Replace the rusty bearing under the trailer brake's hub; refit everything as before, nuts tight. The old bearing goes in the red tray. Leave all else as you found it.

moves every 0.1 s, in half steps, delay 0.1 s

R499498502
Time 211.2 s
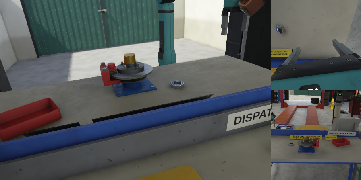C525 R602543462500600500589500545110

R488496501500506500500
R473494500500514500500
R444492496500530500500
R416492491498544499500
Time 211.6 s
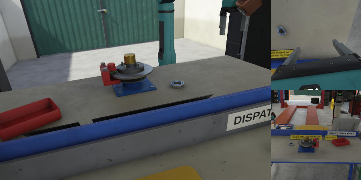C525 R599542462500600500591500541110

R392494489500558500500
R378494486500566500500
R371494488500570500500
R369494486500572502496
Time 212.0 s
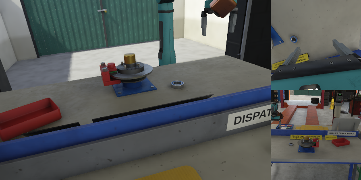C525 R581542460501600500600499508110

R368496486500572502500
R368498487500572502500
R369498486500570502500
R369496488499570502500
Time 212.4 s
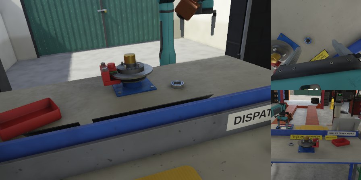C525 R559542457501600500594499465106

R368498487499570503500
R369498486499572503500
R369498485501572502500
R369498485501572502497
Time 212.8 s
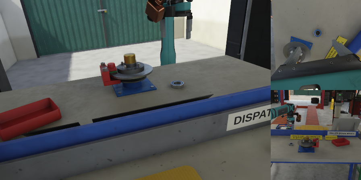C525 R536542454501600500571499429106

R369500486500570503500
R368500487500570503500
R370500489501570503500
R370500488499572502500
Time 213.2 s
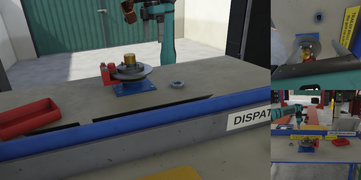C525 R511542451501600500530500405103

R370500485499572502500
R370500487500572502497
R373502486500568502500
R378504488500566502500
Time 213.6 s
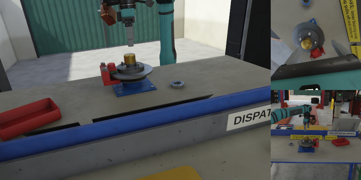C525 R491542449501600500493500400103

R396504490500556502500
R421506493500544500500
R451504497500526500500
hold
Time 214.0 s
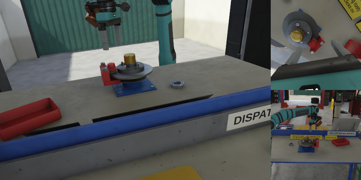C525 R474544447501600500461500408100

R494498502501504502500
hold
hold
R501496502
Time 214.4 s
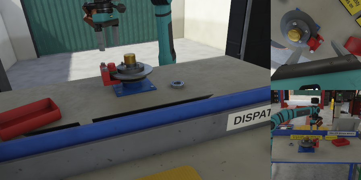C525 R472544447500600500458500409100

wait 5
R500496504
R501496506
hold
R502496504
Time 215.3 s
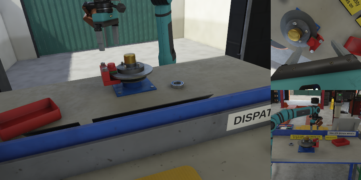C525 R472544447500600500458500409100

hold
hold
R501498502500504500484
R494502501500524500500
R488508499500546500467
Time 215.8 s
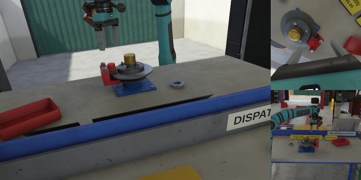C525 R472544447500600500457500410086

R480518496500568500500
R478528495500578500480
R476536495500584500500
R477540494500582500488
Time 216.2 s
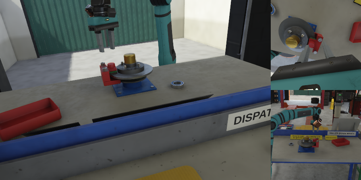C525 R468547446500600500425500433044

R480540497500574500500
R483538497500560500500
R491526500500536500500
hold
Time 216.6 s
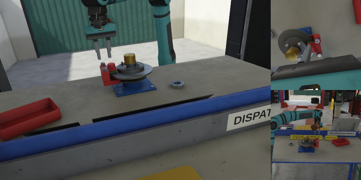C525 R465555445500600500405500470032

R499500502500504500500
hold
hold
hold
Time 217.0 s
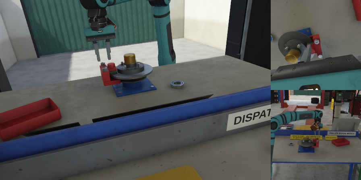C525 R464556444500600500403500474032

hold
R498510506
R494524507
R494542507
R497548505
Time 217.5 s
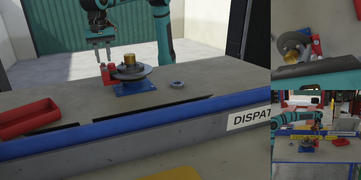C525 R464559445500600501403501474032

R499546504
R501536502
R501520502
R501508502
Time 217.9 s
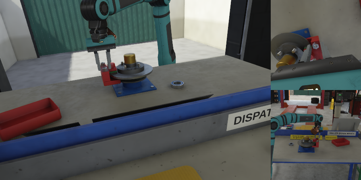C525 R463566445500600500403501474032

hold
hold
R501498502498500499468
hold
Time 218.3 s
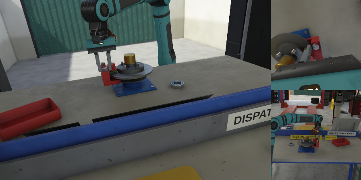C525 R464567445500600500403500474031

hold
hold
R501496502499490502500
R501496502499472502500
R501496502500440500500
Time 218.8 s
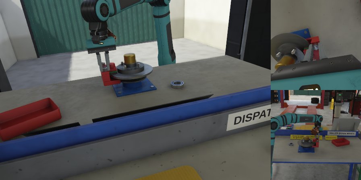C525 R464567445500600500404500473018

R501496503500404500500
R501496503500378500500
R501496503500366500500
R500496503499364501500
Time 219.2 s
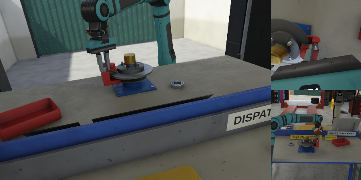C525 R463567445500600500427500431018

R502496503498362501500
R502496504498362501500
R503496504498362500500
R502496504500362500500
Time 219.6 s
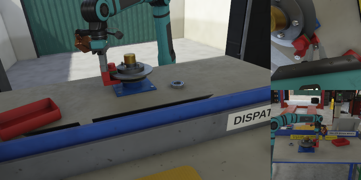C525 R463567445500600500501500400018

R501496504500362500500
R502496505498362499500
R502496504498362499500
R501496504500362500500
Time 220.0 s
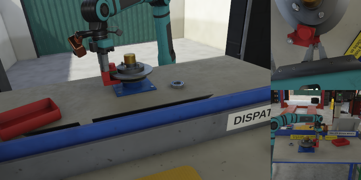C525 R463567445500600500581500442018

R501496506500364500500
R502496506500364500500
R501496506500364500500
R501496506500362500500
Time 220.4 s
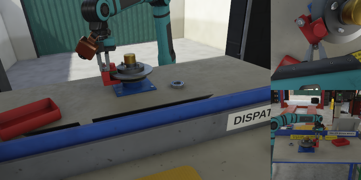C525 R464567445500600500600500510018

R501496504500362500500
R500496504500362500500
R500496506500362500500
R499496506500362500500
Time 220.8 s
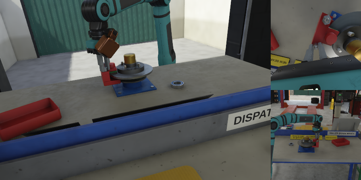C525 R464567445500600500560500580018

R500496504500362500500
R499496504500376500500
R500496504500398500500
R499496504500430500500
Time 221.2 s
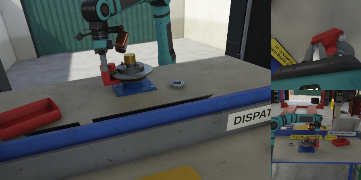C525 R464567445500600500482500598018

R499496504500462500500
R498496504500486500511
hold
hold
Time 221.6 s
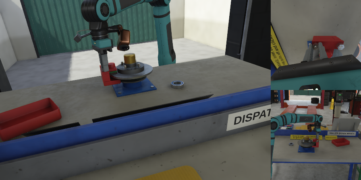C525 R464567445500600500452500588029

hold
R502498501500526500500
R501498503500570500500
R501498503500610500500
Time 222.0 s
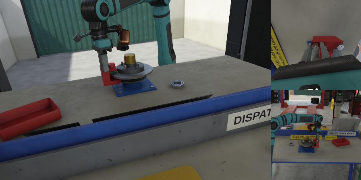C525 R463567445500600500455500589029

R501498503500632500500
R502496502500638500500
R502496502500638500500
R501496504500638500500
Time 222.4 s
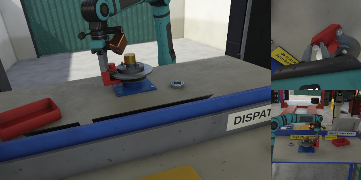C525 R464567445500600500524500597029

R502498504498638501500
R500498503498638501500
R500498503499638502500
R501496503500638500500
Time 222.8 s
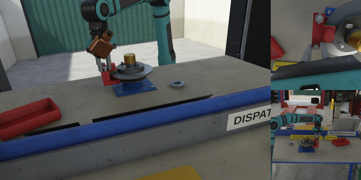C525 R464567445500600500588500547029

R501496502500638500500
R502496502500638500500
R500498502500638500500
R501498502500638500500
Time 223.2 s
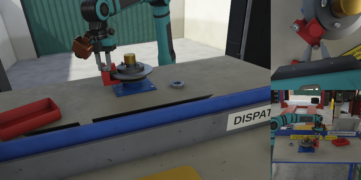C525 R464567445500600500594500467029

R501498502500638500500
R501496501500638500500
R501496503500640500500
R500496504500640500500
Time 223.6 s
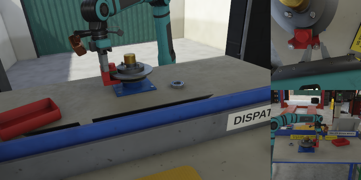C525 R464567445501600500539500408029

R501498504502638500500
R502498502502638500500
R500498502500638500500
R501496502500638500500
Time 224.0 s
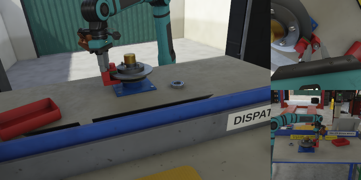C525 R464567445500600500457500410029

R500496503500638500500
R500496503500626500500
R501498503500608500500
R501498503500576500500
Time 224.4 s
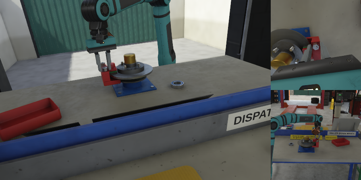C525 R463567445500600500405500470029

hold
R500498502500514498500
hold
R500496504500500500471
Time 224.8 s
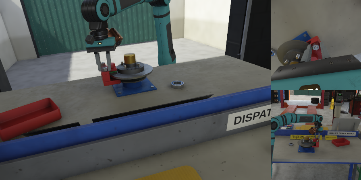C525 R464567445500600500400500503029

hold
hold
hold
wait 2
R500496502500454500500
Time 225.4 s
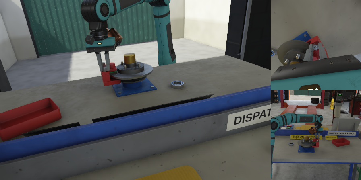C525 R464567445500600500400500503018

R500496502500408500500
R500496502498370500500
R502496502498364500500
R501496503500362500500
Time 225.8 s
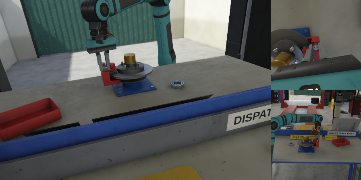C525 R464567445500600500418500443018

R501496503500362500500
R501496504500362500500
R502496503500362500500
R501496504500362500500
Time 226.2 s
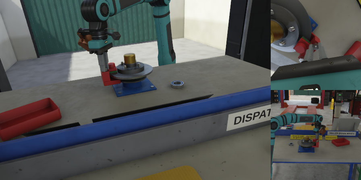C525 R463567445500600500476500403018

R503496504500362500500
R502496504500362500500
R501496504500360500500
R502496505500360500500
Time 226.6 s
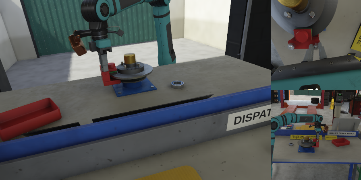C525 R463567445500600500556500417018

R502496504500362500500
R501496504500362500500
R501496506500362500500
R501496506500362500500
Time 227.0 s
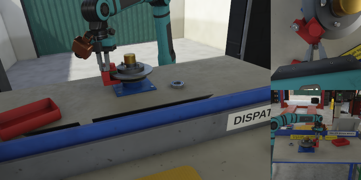C525 R464567445500600500599500486018

R500496506500362500500
R501496504500362500500
R500496504500362500500
R499496504500362500500
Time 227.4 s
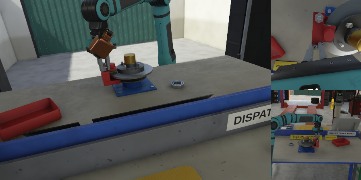C525 R464567445500600500577500564018

R500496506500362500500
R500496504500362500500
R500496504500364500500
R499496504500382500500
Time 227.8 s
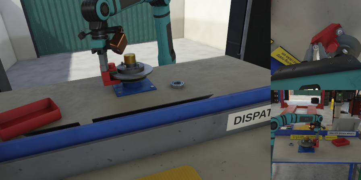C525 R464567445500600500505500600018

R500496504500406500500
R499496504500444500500
R499496504500472500511
hold
